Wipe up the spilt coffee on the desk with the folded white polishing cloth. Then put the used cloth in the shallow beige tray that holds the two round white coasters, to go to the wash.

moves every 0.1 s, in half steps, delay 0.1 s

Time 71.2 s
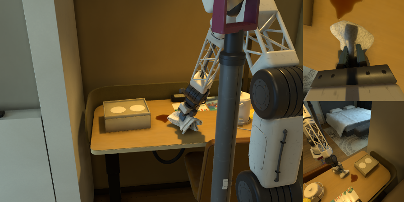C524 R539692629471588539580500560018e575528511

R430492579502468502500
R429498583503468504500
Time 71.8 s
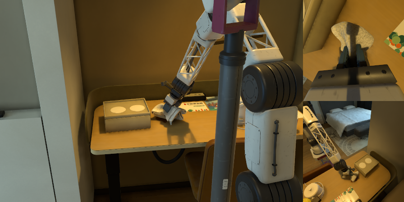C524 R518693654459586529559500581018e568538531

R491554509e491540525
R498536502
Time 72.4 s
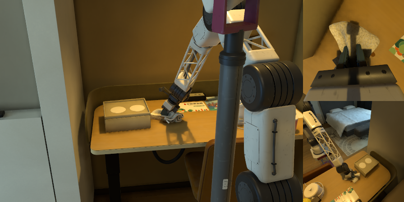C524 R516702656458586529558500582018e565545537

R496510501
R490510501
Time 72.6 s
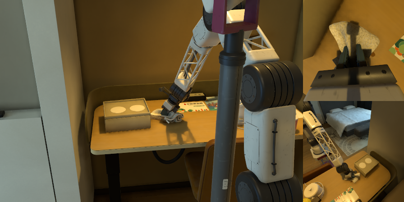C524 R516702656458586529558500582018e565545537

R485510492
R483508480
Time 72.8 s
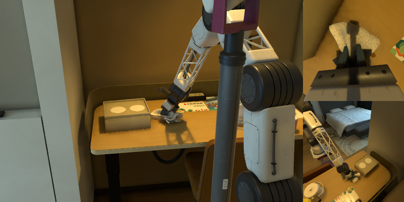C524 R515702656459586529558500582018e565545538

R496508468
R515508462
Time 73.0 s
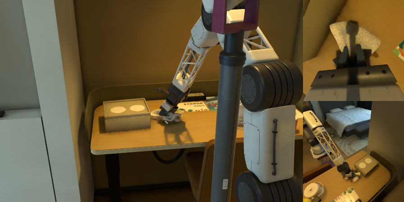C524 R514702654459586530557499582018e564545537

R537510464
R551508475
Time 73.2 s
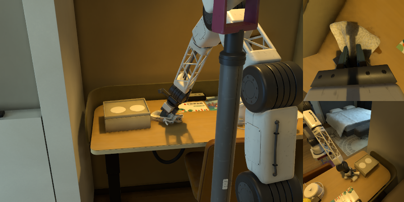C524 R516702651458586530557500582018e565544534

R552508497
R543508520
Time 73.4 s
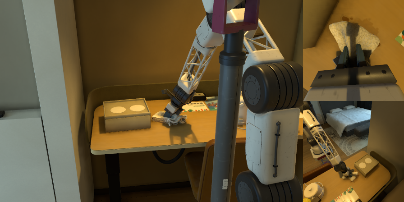C524 R521702649458586529558500582018e568543532

R522508543
R494508557
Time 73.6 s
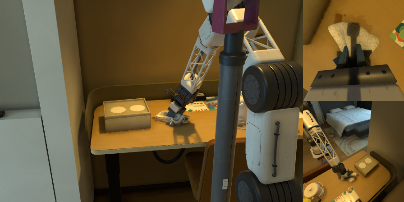C524 R525702652458586529558501582018e569543533

R465508553
R443508542
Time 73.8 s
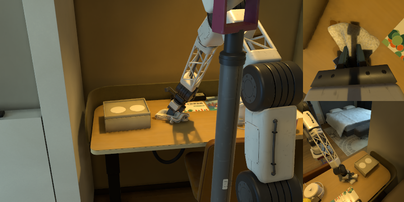C524 R524702658459586529558500582018e569545538

R432506518
R432508491
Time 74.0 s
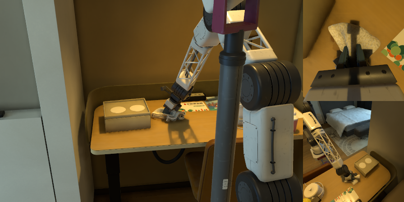C524 R517702662459587529558500582018e566546541

R452508462
R482506442
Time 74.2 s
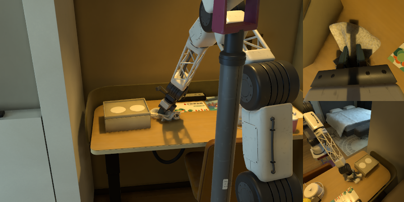C524 R511702660459586529558500582018e563547541

R513508434
R540508438
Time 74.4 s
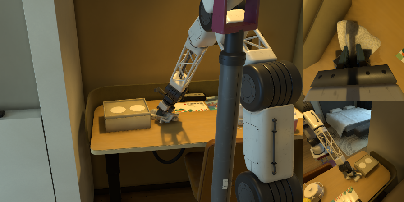C524 R510702654459586530558499582018e562545538

R560506455
R571508476
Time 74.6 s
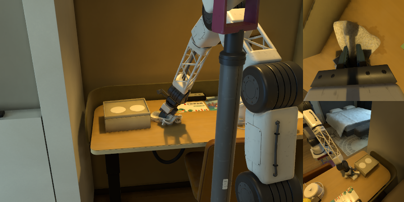C524 R513702649458586530558500582018e564544533

R566508507
R551508531
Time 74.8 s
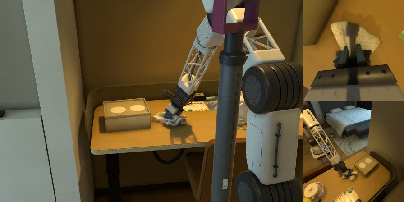C524 R522702647458586529557500582018e568543531

R521508552
R491508562
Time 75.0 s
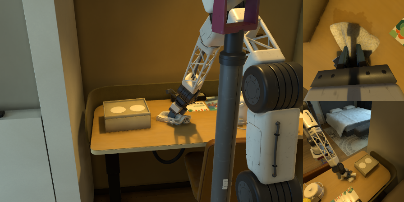C524 R526702651458586529558501582018e570543533

R462508560
R444508546
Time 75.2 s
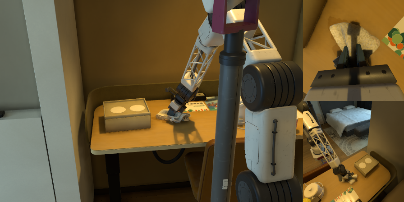C524 R524702657459586529557500582018e569544537

R439506527
R449506509
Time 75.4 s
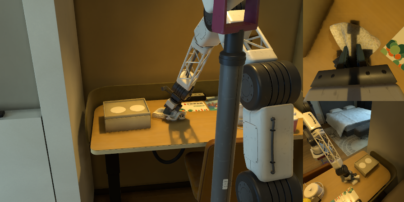C524 R518702662459587529558500582018e566546541

R468508501
hold
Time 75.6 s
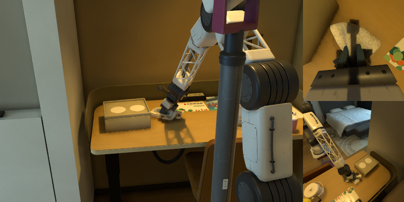C524 R514702662459586529558500582018e564547542

hold
hold
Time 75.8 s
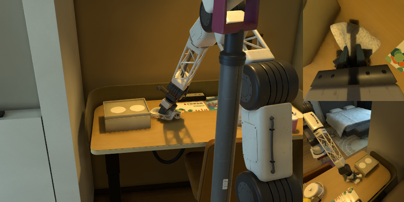C524 R513702662459586529557500582018e563547542

R498504500
R498492500
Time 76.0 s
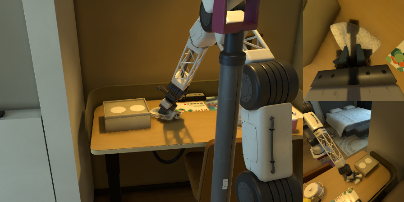C524 R513702662459586529557500582018e563547542

R498472498
R498438500
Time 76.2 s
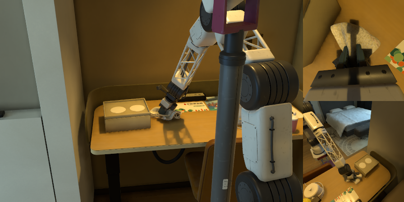C524 R513701662459586529558500582018e563547542

R500408500
R500392500500500500500
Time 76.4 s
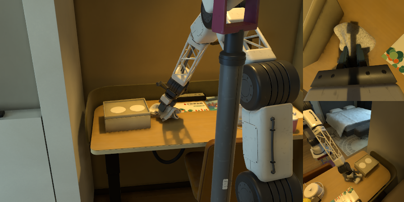C524 R513693662458586529558500582018e564544539

R498390498
R481394493500500500500
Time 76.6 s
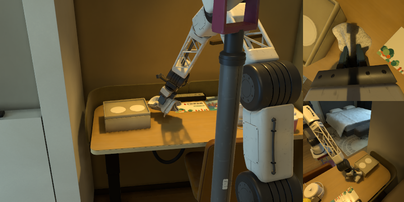C524 R513681662459586530558500581018e565538534

R458406488
R430434480500502500500
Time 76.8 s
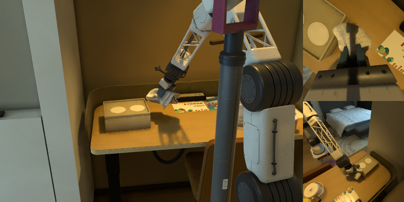C524 R510670661459586530558500581018e566533529

R407464473500502502500
R397490468
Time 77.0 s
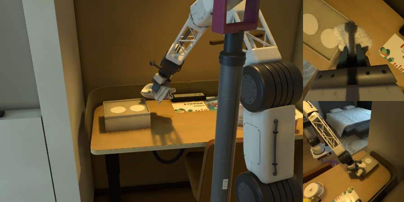C524 R502664659459586530559500581018e564529525

R394500466500500502500
R392506467502500502500
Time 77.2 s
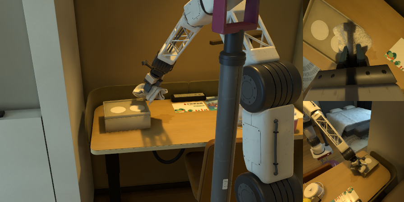C524 R491664656459586531559500580018e560529523

R392506467503500504500
R396512466
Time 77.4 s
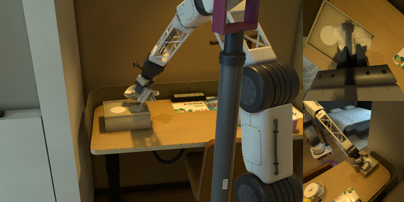C524 R479664652458585532560500580018e556529522

R403522469500500502500
R432544479
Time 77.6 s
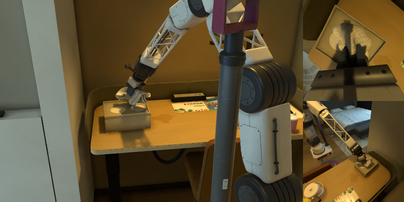C524 R468666649458585532560500580018e551530522

R466562491e472534518
R489560495
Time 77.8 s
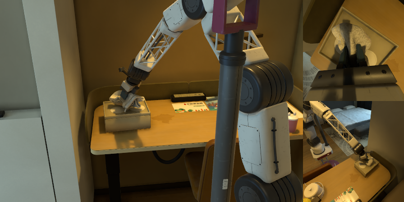C524 R462671647458585532560500580018e546532524

R498538498
R500520502
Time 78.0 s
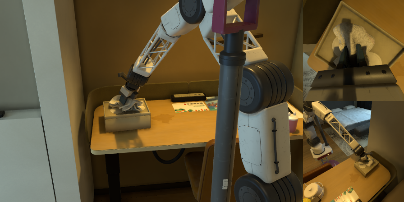C524 R461677646457585532560500580018e544536526

hold
hold
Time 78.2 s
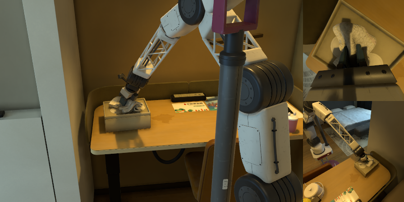C524 R461678647457585532560500580018e544537526

hold
R500502500500500500539
